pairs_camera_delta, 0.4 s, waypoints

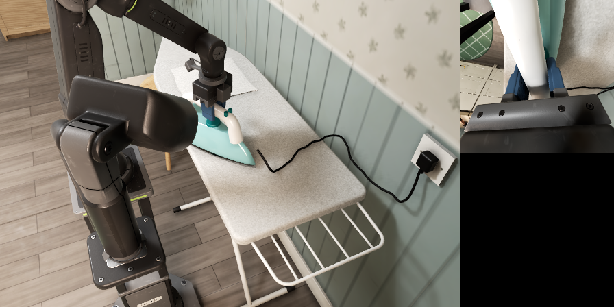R -45 -114 982, -1 72 69, 65 -52 55, 29. Camera 1599, 0 -72 -70

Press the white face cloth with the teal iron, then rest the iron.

position x=-1 y=-33 z=+0 rotation rx=+0.1 ry=-0.2 rz=-0.3 grip=-29
